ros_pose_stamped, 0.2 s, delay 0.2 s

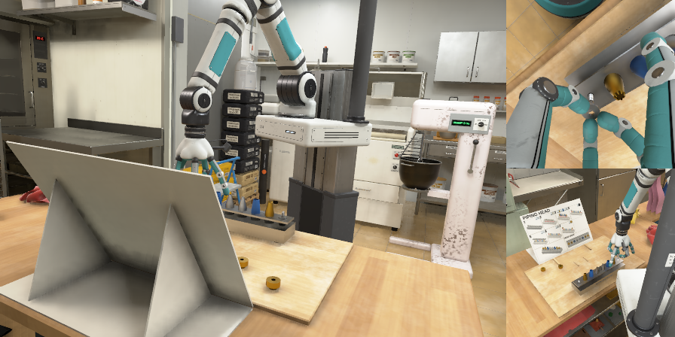R 487 129 98, 0 0 -100, 82 57 0, 15, tips 0 -16 133, 89 -29 145, 9 13 133, -9 12 133, -90 -29 145. Base. Camera 830 1071 361, -48 -85 -19, -87 48 6
pose: {position: {x: 0.4867, y: 0.1293, z: 0.0976}, orientation: {x: -0.465, y: -0.885, z: -0.001, w: 0.003}}
gripper: {position: 0.0154}
thumb: {thumb_x: 0.0000, thumb_y: -0.0159, thumb_z: 0.1331}
index: {index_x: 0.0892, index_y: -0.0287, index_z: 0.1455}
middle: {middle_x: 0.0089, middle_y: 0.0134, middle_z: 0.1328}
ring: {ring_x: -0.0091, ring_y: 0.0121, ring_z: 0.1328}
little: {little_x: -0.0902, little_y: -0.0293, little_z: 0.1450}
base: {forward: 0.0000, left: 0.0000, turn_left: 0.000}

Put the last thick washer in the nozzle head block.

pose: {position: {x: 0.4864, y: 0.1288, z: 0.0888}, orientation: {x: -0.465, y: -0.885, z: 0.002, w: 0.003}}
gripper: {position: 0.0009}
thumb: {thumb_x: 0.0000, thumb_y: -0.0076, thumb_z: 0.1268}
index: {index_x: 0.0891, index_y: -0.0285, index_z: 0.1456}
middle: {middle_x: 0.0055, middle_y: 0.0064, middle_z: 0.1278}
ring: {ring_x: -0.0046, ring_y: 0.0066, ring_z: 0.1281}
little: {little_x: -0.0897, little_y: -0.0294, little_z: 0.1453}
base: {forward: -0.0001, left: 0.0000, turn_left: 0.000}
